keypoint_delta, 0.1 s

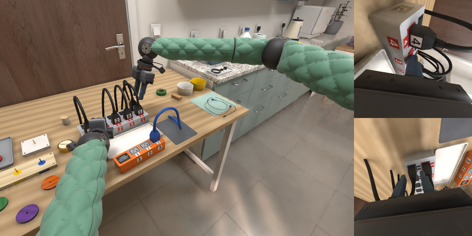R -161 396 717, -25 95 -21, 64 0 -77, 36. L -271 448 550, -21 35 91, -8 -94 35, 0. Camera 511, 2 59 81, 100 -4 0

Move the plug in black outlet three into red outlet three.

R491521495500500501500500501 L500518506500505498500504497
